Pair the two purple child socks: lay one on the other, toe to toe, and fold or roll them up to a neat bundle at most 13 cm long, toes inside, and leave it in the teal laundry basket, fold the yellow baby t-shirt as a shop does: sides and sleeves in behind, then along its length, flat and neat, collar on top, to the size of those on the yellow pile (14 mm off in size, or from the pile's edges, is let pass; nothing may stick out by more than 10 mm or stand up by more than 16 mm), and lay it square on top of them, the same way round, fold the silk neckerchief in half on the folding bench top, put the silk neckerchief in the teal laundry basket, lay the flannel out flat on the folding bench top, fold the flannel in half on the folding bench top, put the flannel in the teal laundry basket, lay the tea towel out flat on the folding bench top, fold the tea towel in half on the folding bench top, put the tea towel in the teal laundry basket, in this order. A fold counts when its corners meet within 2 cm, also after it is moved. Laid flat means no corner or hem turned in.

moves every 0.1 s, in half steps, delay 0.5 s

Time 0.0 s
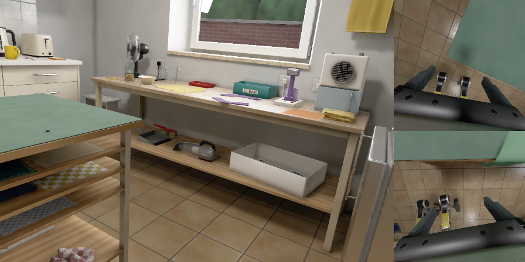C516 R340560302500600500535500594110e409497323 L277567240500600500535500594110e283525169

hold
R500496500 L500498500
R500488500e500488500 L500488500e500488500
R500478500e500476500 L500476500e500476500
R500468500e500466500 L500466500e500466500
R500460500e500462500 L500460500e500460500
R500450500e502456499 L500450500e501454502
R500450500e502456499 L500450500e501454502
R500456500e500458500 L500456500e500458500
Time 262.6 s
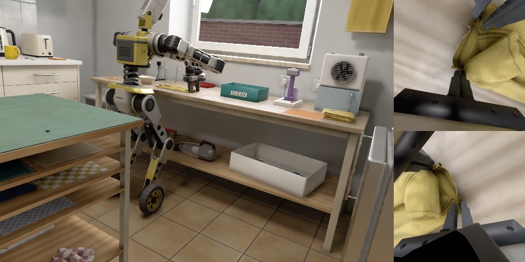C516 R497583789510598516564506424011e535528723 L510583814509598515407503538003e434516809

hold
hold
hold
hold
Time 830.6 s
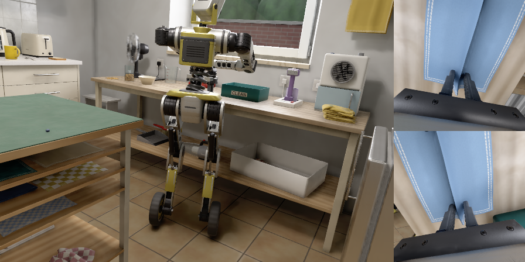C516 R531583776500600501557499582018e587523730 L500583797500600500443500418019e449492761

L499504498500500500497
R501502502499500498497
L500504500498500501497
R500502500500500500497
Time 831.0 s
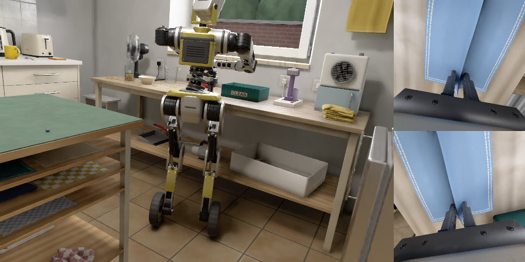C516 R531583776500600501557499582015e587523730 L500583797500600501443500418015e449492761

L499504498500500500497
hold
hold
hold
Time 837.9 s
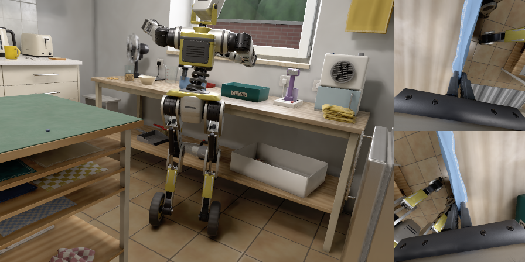C516 R515559750496600494554507584007e586515734 L483559770496600494447493416006e422477753

hold
R500500500502500499500
hold
hold
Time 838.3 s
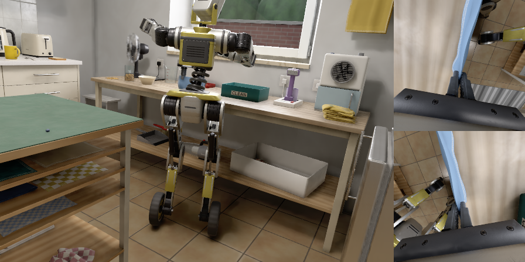C516 R514558748496600494554507584007e585515734 L482558769496600494446493416006e420476752

hold
hold
hold
hold
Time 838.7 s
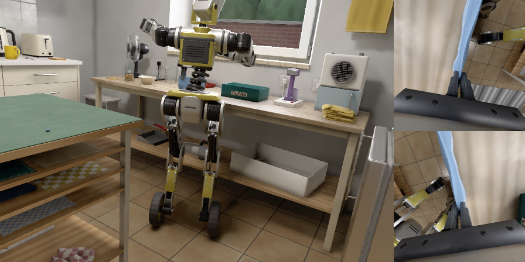C516 R514558748496600494554507584007e585514734 L482558769496600494446493416006e420476752

hold
hold
hold
hold
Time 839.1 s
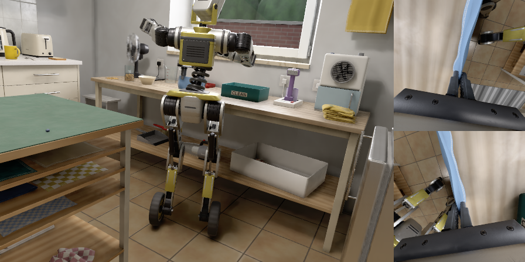C516 R514558748496600494554507584007e585514734 L482558769496600494446493416006e420476752

hold
hold
hold
hold
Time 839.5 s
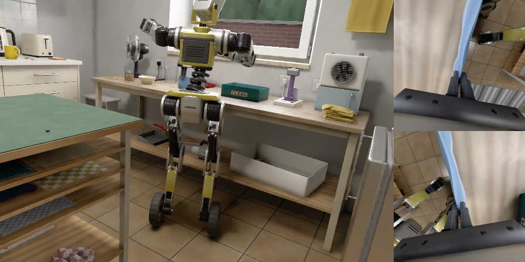C516 R514558748496600494554507584007e585514734 L482558769496600494446493416006e420476752

hold
hold
hold
hold
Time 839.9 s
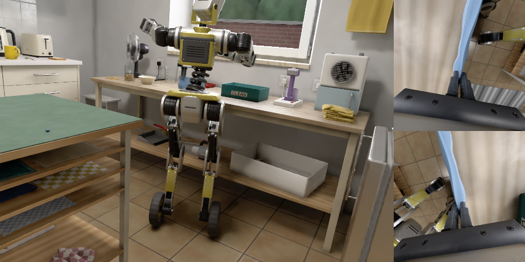C516 R514558748496600494554507584007e585514734 L482558769496600494446493416006e420476752

hold
hold
R490500485 L490500485
R480500470 L480500467
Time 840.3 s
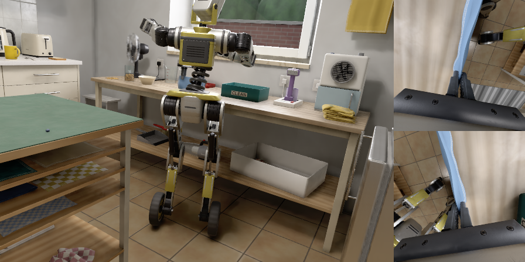C516 R514558748496600494554507584007e585514734 L482558769496600494446493416006e420476752

R472502458 L472502458
R472502455 L471502456
R478504461 L476502463e474496482
R482506473 L485504473e485496489
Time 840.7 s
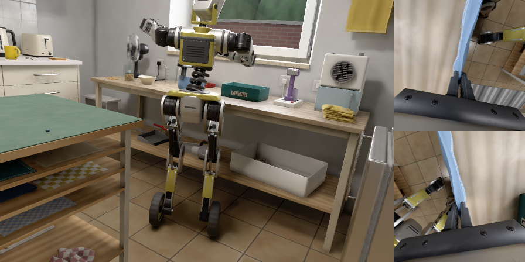C516 R513558747496600494554507584007e584515734 L481558767496600494446493416006e419476751

R492512488498500501500 L492512488e499504498
R499520498 L499522498498500501500
R504534507498500501500 L502534506
R506544508498500501500 L505544509497500503500
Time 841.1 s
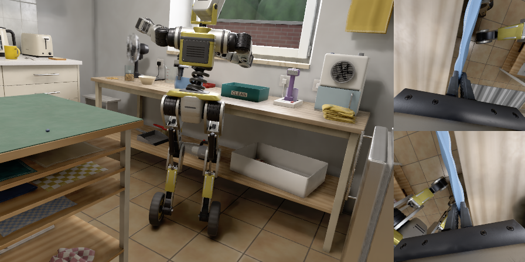C516 R508559739497600494554507584007e580517735 L476559759496600494446493416006e413476747

R508546509497500503500 L506548510
R506544510 L506544508498500501500
R504536507498500501500 L505534506498500501500
R501524504498500501500 L504524505
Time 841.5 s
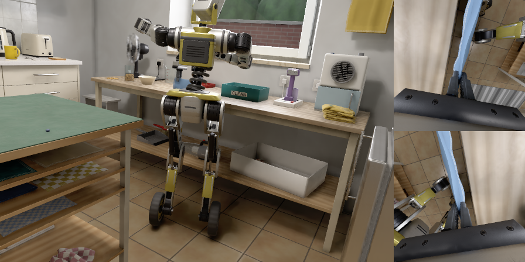C516 R507563738496600494554508584007e580519734 L475563758496600493446492416006e413478748

R501512502 L500512503
L500504500
L500500500
R500500500
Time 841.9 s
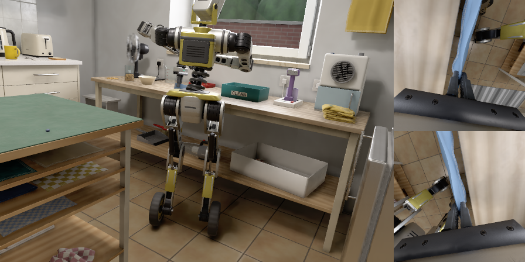C516 R508572739495600492554510584007e582523732 L476573759494599492447490416006e418483752

hold
hold
hold
hold
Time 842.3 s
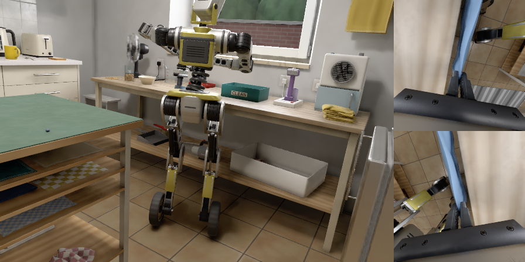C516 R508574739494599491554510584007e582524731 L476574760494599492447490416006e418484752

hold
hold
hold
hold
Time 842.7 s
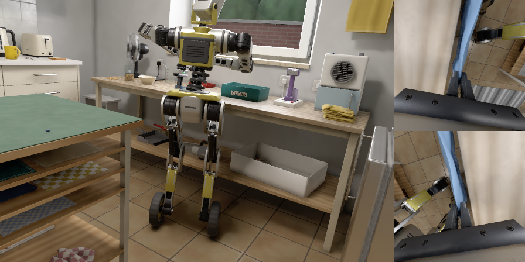C516 R508574740494599491554510584007e582524731 L476574760494599492447490416006e418484752

hold
hold
hold
hold
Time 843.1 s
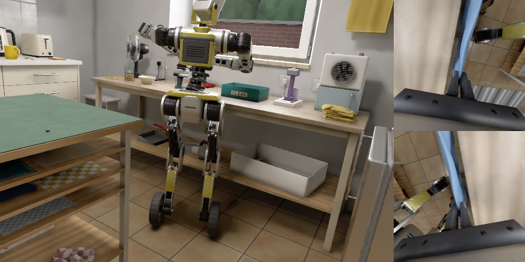C516 R508574740494599491554510584007e582524731 L476574760494599492447490416006e418484752

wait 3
R506502508498500501500 L504502507497500500500
R511504517497500503500 L510504515496500501500
R515508524494500502500 L515508524495500504500
R516508528494500502500 L519508529495500504500
R517508530495500504500 L520508530494500502500
R520508530495500504500 L520508530493500504500
R519508529494500505500 L517508530494500505500
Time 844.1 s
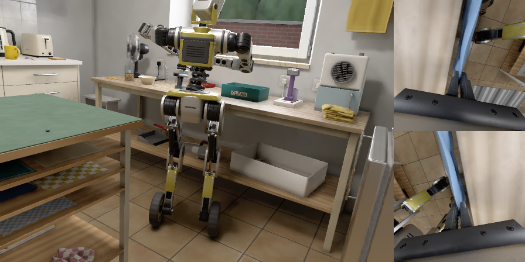C516 R510575742493599490553512584007e583524731 L478575762494599490447488416006e420484753

R516508528494500505500 L518508527495500504500
R517508530494500502500 L518508527495500504500
R518508527494500502500 L518508527493500504500
R518506527494500505500 L516506528493500504500
